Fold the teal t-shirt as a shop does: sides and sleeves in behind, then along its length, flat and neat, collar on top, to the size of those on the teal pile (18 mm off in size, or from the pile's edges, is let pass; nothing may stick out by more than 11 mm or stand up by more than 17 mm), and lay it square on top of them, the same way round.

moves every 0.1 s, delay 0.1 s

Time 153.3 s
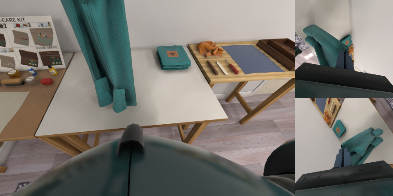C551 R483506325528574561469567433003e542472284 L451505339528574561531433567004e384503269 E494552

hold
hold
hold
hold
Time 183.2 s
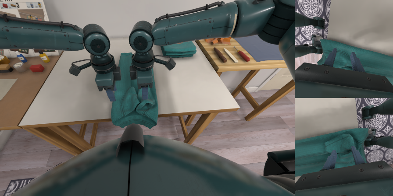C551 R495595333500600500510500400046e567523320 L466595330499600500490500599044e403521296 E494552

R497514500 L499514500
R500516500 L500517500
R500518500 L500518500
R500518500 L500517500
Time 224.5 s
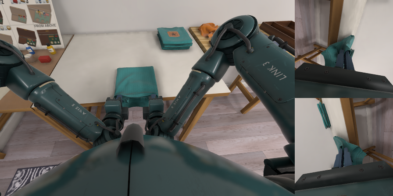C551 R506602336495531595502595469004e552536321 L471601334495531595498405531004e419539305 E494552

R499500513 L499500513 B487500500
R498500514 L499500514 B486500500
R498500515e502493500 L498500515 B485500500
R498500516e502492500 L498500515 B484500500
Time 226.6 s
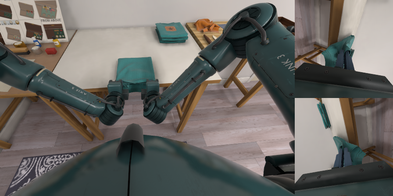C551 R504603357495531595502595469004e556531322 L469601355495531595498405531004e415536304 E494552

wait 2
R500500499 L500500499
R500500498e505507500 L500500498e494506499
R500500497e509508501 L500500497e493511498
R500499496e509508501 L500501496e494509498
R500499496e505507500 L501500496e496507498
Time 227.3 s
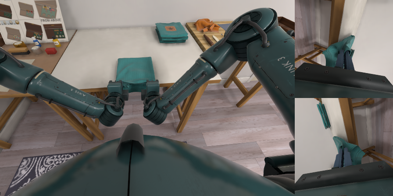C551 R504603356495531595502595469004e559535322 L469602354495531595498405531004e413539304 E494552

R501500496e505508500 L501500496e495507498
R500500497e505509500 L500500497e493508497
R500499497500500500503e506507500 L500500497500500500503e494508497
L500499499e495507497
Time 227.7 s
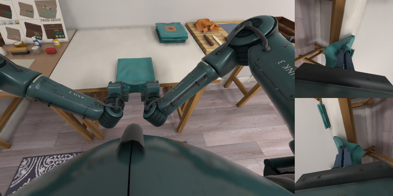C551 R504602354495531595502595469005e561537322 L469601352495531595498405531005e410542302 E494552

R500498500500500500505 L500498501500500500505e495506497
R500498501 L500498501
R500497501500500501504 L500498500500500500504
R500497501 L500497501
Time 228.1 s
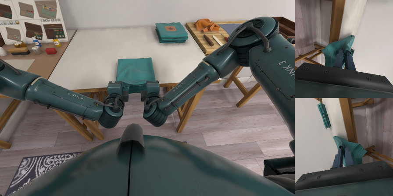C551 R504601354495531595502595469013e562537322 L469600353495531595498405531013e409543302 E494552

R500498500 L500497500
R500497497 L500497497
R501497493 L500497493
R501497491 L500497491
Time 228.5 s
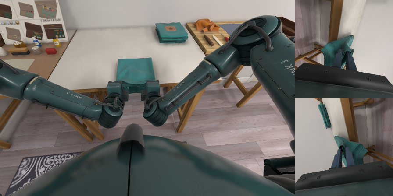C551 R504600353495531595501595469013e562537322 L469599351495531595498405531013e408543301 E494552

R500497491 L501497491
R500497492 L501497491
R500497491 L500498491
R500497491 L500498491
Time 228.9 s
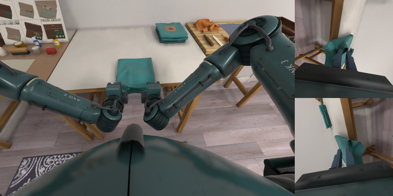C551 R504599349495531595501595469013e562537322 L470598347495531595498405531013e408543301 E494552

R500497491 L500497491
R501497491 L501497491
R501497491 L500497491
R500498491500500499500 L501497491
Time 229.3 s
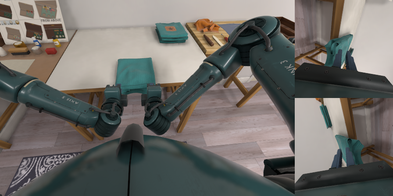C551 R504598346495531595501595469013e562537322 L470597344495531595498405531013e408543301 E494552

R500498492501500499510 L500497492501500500509
R500499494502500500500 L501500494502500500500e503501502
R501502496503500500518 L500502496503500500523
R501504497504500500500 L501503496504500500500
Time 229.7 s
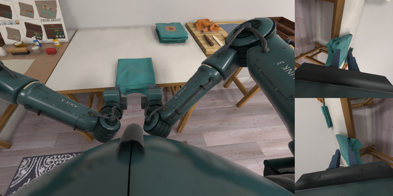C551 R504597342495529596502596471032e560538322 L470596340495529596498404529031e409544301 E494552

R500505496505500500519e489507500 L501505495505500501519e503514500
R500505496506500500500 L500506495505500501500e500517498
R500505496506500500515 L500505496505500500514e500517497
R501504497504500501500 L500504496505500500500e499515497
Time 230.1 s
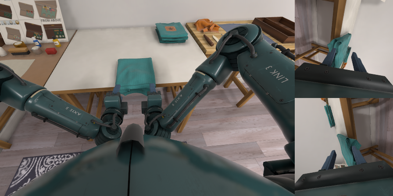C551 R505600340495521598502598479059e556542322 L470599338495522598499402522059e409551301 E494552

R500503497503500501500 L501503496504500500500e501514497
R500502498502500500500 Le500508498
L500500500501500500500
hold
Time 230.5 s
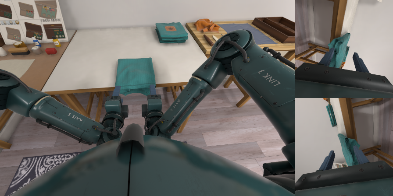C551 R505600340495518598501598482060e554544322 L470599337495518598499402518060e409554300 E494552

hold
R500503501500500500506 L500503501500500500507
R500506502500500500515 L500506502500500500515e497509496
R500509503 L500509502e496513494
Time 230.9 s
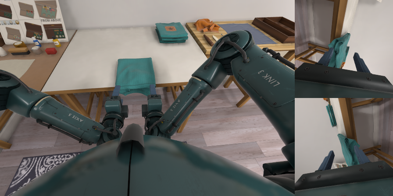C551 R505602340495518598501598482072e554545321 L470601338495518598499402517073e409556299 E494552

R499510503500500500513e503511499 L499510502500500500512e497511495
R499511503e506514498 L500511503e498511496
R500511503500500500511e506514498 L500512503500500500511e497512495
R500510503e505512498 L500511503e497512494
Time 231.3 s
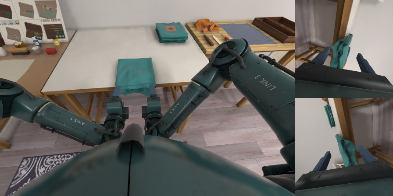C551 R504606341495517598501598483094e556550321 L470605339495517598499402517093e408561297 E494552

R500510503500500500506e505512498 L500511502500500500507e497511494
R500509502e505512498 L500509502e497510495
R500507503e505510498 L500507503e497508495
R499504505e506507498 L500504505e496506495
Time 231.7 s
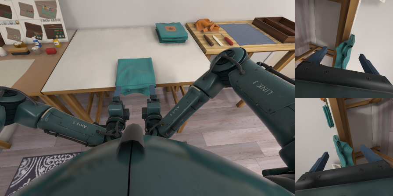C551 R505610343495517598501598483100e558555320 L470609340495517598499402517100e407566295 E494552

R499501509e508504499 L499501508e496503496
R499501511e511504499 L499501511
R499501514e512506498 L499500514
R499500515e514508497 L500500515
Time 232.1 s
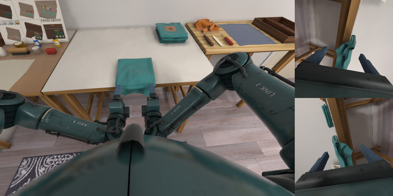C551 R504611347495517598501598483100e562557319 L470610345495517598499402517100e406566294 E494552

R499500516e514509496 L499500516
R499500516e513508496 L499500516
R499500516e511506497 L499501516
R499500516500500501500e507504498 L499501515
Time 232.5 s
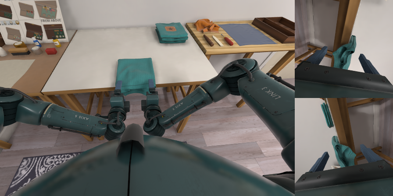C551 R504611355495518598502598483100e568561318 L469610352495517598499402517100e407565295 E494552

R498500515 L499500514
R499500512 L500499512
R500500510 L500500509
L500501505
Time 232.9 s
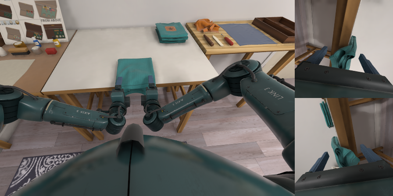C551 R503611360495517598501598483100e568561318 L469610357495517598499401517100e407564296 E494552

R500500502
L500500500
R500500500
R500500499500500500494 L500500500500500500493
R500498499 L500498499
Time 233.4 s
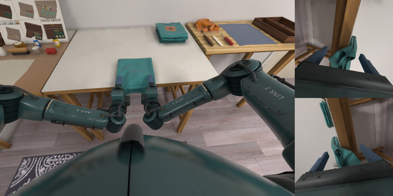C551 R503611361495517598501598483099e569560318 L469610358495517598499402517100e407564296 E494552

R500497498500500500492 L500497498500500500487
R500496498 L500496498
R500496498500500500493 L500496499500500500493
R500496499 L500496499
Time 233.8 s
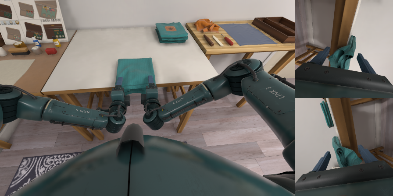C551 R503609360495517598501598483079e569560318 L469609357495517598499402517080e406563296 E494552

R500496499500500500494 L500496499500500500493
R500496498 L500496498
R500496498500500500494 L500496498500500500495
R500497498 L500496499
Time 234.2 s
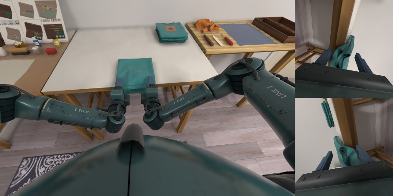C551 R503608359495517598501598483069e569559318 L469607356495518598499402518069e406563296 E494552

R500497499500500500495 L500496500500500500494
R500497499 L500497500
R501497499500500500494 L500497499500500500495
R501497499 L500497499
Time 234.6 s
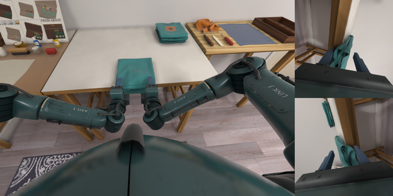C551 R504606359495518598501598483056e570558318 L469605356495518598499402518057e405562296 E494552

R500497499500500500495 L500497499500500500495
R499497499 L500497499
R500497499500500500495 L500497499500500500494
R500497499 L500497499
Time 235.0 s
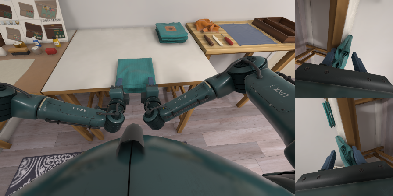C551 R503605358495518598501598482046e570558318 L469604356495518598499402518046e405561296 E494552

R500497499500500500493 L500497499500500500494
R500499500 L500500499
R500502500500500500494 L500502500500500500493
R500504499 L500504500
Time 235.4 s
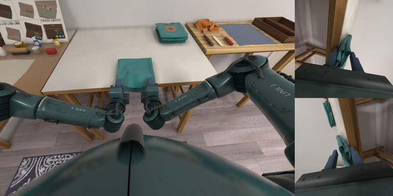C551 R504605358495518598501598482033e570558318 L469604355495518598499402518033e405561295 E494552

R500504499500500500493e497499501 L500504499500500500493
R500503500 L500504499
R500503500500500500493 L500503499500500500494
R500504499 L500503499
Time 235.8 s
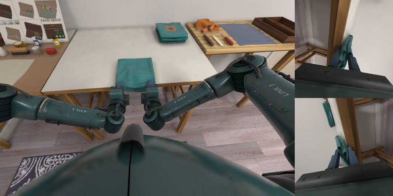C551 R504606358495518598501598482022e570558318 L469605355495518598499402518021e405562295 E494552

R500503499500500500494 L500503499500500500493
R500503499 L500503500
R500504499500500500495 L500503500500500500495
R500504499 L500504499e502498502
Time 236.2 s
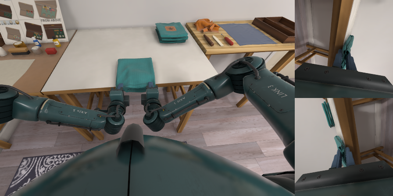C551 R504607357495517598501598483009e569559318 L469606355495518598499402517008e405563295 E494552

R500504499 L500504499e502498502
R500504499 L500504500e501501500
R500504500 L500505499
R500503500
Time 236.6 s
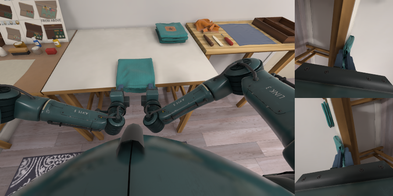C551 R503609357495517598500599483009e569560318 L469607355495517598499401517009e406563296 E494552

hold
R500502500499500499495
R500502500499500499495
hold
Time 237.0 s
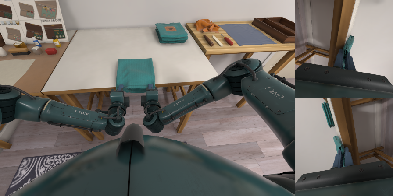C551 R503609357495516599501599484007e568560318 L469607355495516599499401516009e406563296 E494552

hold
hold
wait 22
R501499500496500500500 L500499500496500500500
R500494500494499500500 L500494500494500500500
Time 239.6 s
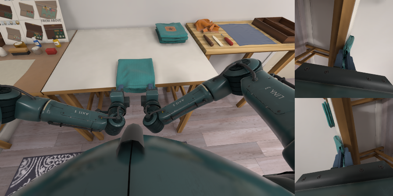C551 R503608357495518598501598482007e569559318 L469607355495518598499402518008e406563296 E494552

R500490501493499499500 L500491500493500500500
R500488500493500499500 L500488501493500499500
R500486500493500500500 L500487501493500499500
R500486501493500500500 L500486501493500500500
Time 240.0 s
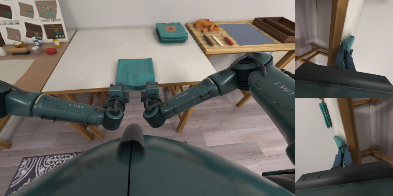C551 R503603357495528596501596472007e572554319 L469602355495528596498404528008e403558296 E494552

R500485502492500499500 L500486501492500500500
R500486501492500499500 L500486502492500500500
R500485502492500500500e506483501 L499485503492500499500e496481502
R500484502491500500500 L499484503491500499500
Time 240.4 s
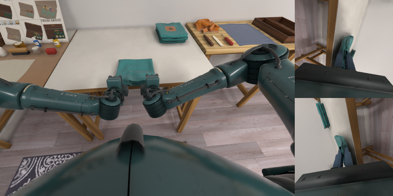C551 R504598358495538592502593462007e575550319 L469597355495538592498407538008e401553296 E494552

R500484503491500499500 L500483503491500500500
R499484504491499499500 L500484504491500500500
R499483505490499499500 L499484505490500500500
R500483505490500499500 L499483505490499500500
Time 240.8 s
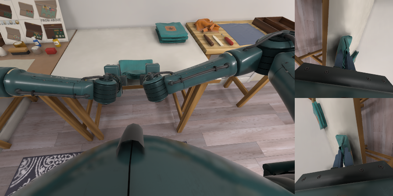C551 R503590359495550586503586450007e578542319 L469589357496550586498414550008e400545296 E494552

R500483505490500500500 L500483505490499499500
R499483505490500500500 L500483506490500499500
R499483506490500499500 L499483506490500499500
R499483506490499499500 L498483506490499500500
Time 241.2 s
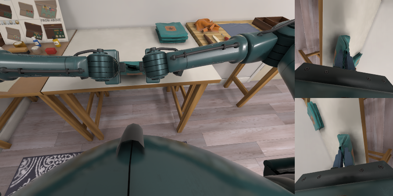C551 R503583362496563578504578437007e580536318 L469582359496563578497422563008e399538296 E494552

R499482507490499500500e499485499 L499483506490499500500
R499482507490500500500e499483499 L499482506490500499500
R498483506490500499500e496487500 L499483506490500499500
R498483506490499499500e496490500 L499483507491499500500
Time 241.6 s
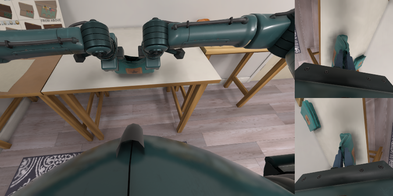C551 R503574365496575566505566425007e579529318 L468573362496575566495434575008e401530297 E494552

R499483506491499500500 L499482507491499500500
R499483506491499500500 L498483506491499499500
R498483506491499499500 L498483505492500499500
R498483506492499499500 L499483505492500500500
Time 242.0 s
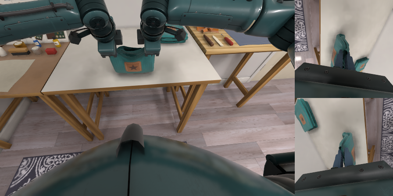C551 R502567368496584555506555417007e577525318 L467566365496583555494445583008e404526298 E494552

R498483506493500499500 L499484505492499500500
R498484506493500499500 L498484505493499499500
R498485505493499499500 L498484504494499499500
R499484505494499500500 L498485504494499500500
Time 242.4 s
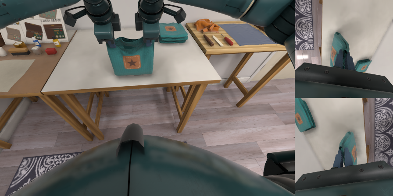C551 R501561370497588547507547412007e574523319 L467560366497588547493453588008e407523299 E494552

R499485504495500500500 L499485504495499500500e510488502
R499486504495500500500 L498485504495499500500
R498486504495499499500 L498486503495499500500
R498486504495499499500 L499487503495500499500
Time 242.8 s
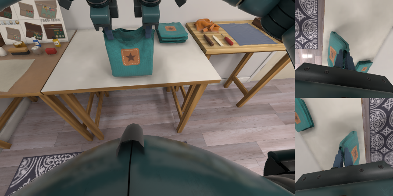C551 R501553372496592538508539408007e569519319 L466552368496592538491462592008e412518300 E494552

R498487503495499499500 L499488503496500500500
R499488503496499500500 L499488503496499500500
R499489503497500500500 L499489502496499500500
R499491502497500500500 L499490501497500500500
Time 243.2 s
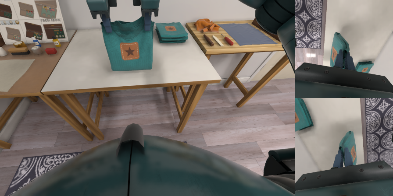C551 R500548373497594533509533406007e564517319 L466547369497595532491468594008e416516301 E494552

R499495501 L499494501
hold
R500500500499500500500
hold
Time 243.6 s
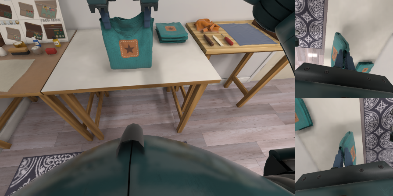C551 R500547374497595531510531406007e563516318 L466545369497595531491469595008e417515301 E494552

R500500500
hold
hold
L500500500499500499500
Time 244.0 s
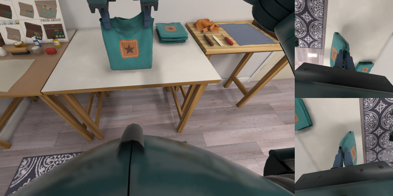C551 R500547374497595530510531405007e563516318 L466545369497595531491469595008e417515301 E494552

hold
hold
hold
hold
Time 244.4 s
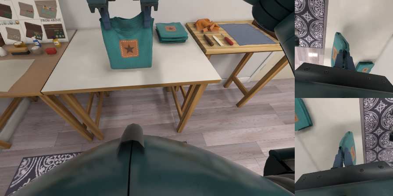C551 R500547374497595531510531405007e563516318 L466545369497595530490469595008e417515302 E494552

hold
hold
hold
hold
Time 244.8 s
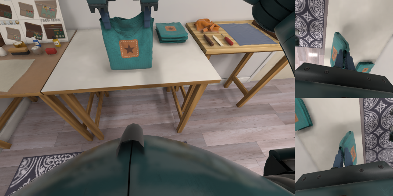C551 R500547374497595531510531405007e563516318 L466545369497595530490469595008e417515302 E494552

hold
hold
hold
hold
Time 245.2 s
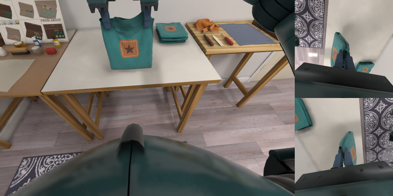C551 R500547374497595531510531405007e563516318 L466545369497595530490469595008e417515302 E494552

hold
hold
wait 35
B501498500
B504495500
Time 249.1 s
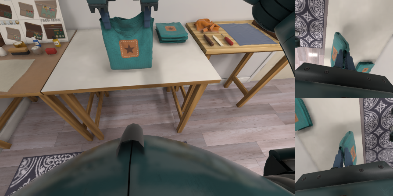C551 R500547374497595531510531405007e563516319 L466545369497595530490469595008e417515302 E494552

B507491500
B511487500
B514483500
B516480500
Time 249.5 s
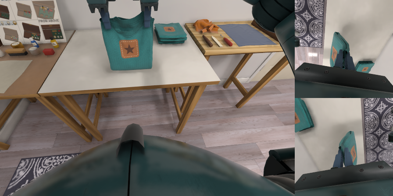C551 R500547374497595531510531405007e564516320 L466545369498595531490469595008e418515303 E494552

B518477500
B521473500
B524470500
B526468500
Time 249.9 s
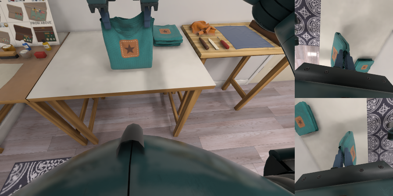C551 R500547374497595531510531405007e565516320 L466545369498595531490469595008e418515303 E494552

B527466500
B528465500
B529463500
B530462499
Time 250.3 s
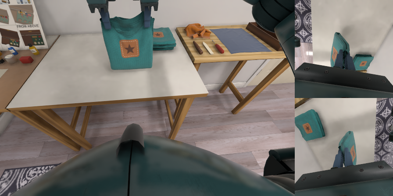C551 R500547374497595531510531405007e565516320 L466545369497595530490469595008e418515303 E494552

B530462499
B530462500
B530463500
B529464500
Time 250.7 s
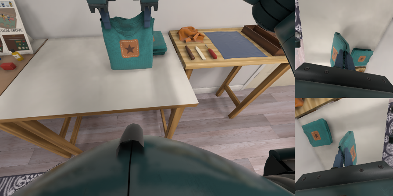C551 R500547374497595531510531405007e565516320 L466545369497595530490469595008e418515303 E494552

B528465500
B527466500
B525468500
B523471500
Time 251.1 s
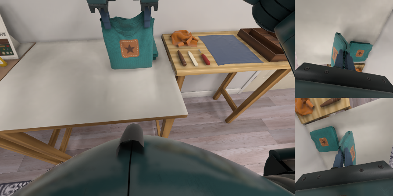C551 R500547374497595530510531405007e564516320 L466545369497595530490470595008e418515303 E494552

B521474500
B519477500
B516480500
B512484500
